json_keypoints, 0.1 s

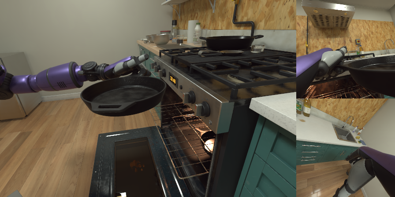R 721 118 843, 0 0 -100, 100 0 0, 168, tips 26 -18 216, 37 182 218, 7 183 219, -22 184 213, -49 181 180. L 413 795 500, 84 -3 -55, -47 -54 -69, 0, tips 95 -175 136, 37 -64 125, 8 -75 113, -22 -84 107, -51 -85 105. Camera 795 250 748, -52 74 -43, 83 55 -5
{"right": {"points": [721.4, 118.3, 962.6, 627.2, 117.9, 842.7, 815.2, 118.0, 842.4], "thumb": [26.2, -18.5, 216.2], "index": [36.9, 182.3, 218.3], "middle": [6.9, 183.1, 219.3], "ring": [-21.9, 183.8, 212.8], "little": [-49.1, 180.7, 180.0]}, "left": {"points": [312.8, 799.1, 565.5, 408.6, 789.7, 493.1, 418.1, 800.6, 507.0], "thumb": [94.8, -175.2, 136.3], "index": [36.6, -64.3, 125.1], "middle": [8.1, -75.4, 112.7], "ring": [-21.8, -83.6, 107.3], "little": [-51.4, -84.8, 104.6]}}

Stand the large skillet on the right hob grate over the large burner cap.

{"right": {"points": [720.4, 117.1, 963.3, 626.4, 117.0, 843.3, 814.4, 117.1, 843.3]}, "left": {"points": [321.1, 804.9, 620.0, 419.4, 785.4, 553.3, 428.5, 797.9, 565.9], "thumb": [94.8, -175.2, 136.4], "index": [38.6, -73.5, 112.4], "middle": [9.4, -78.6, 109.1], "ring": [-21.8, -83.6, 105.3], "little": [-52.4, -84.8, 103.6]}}
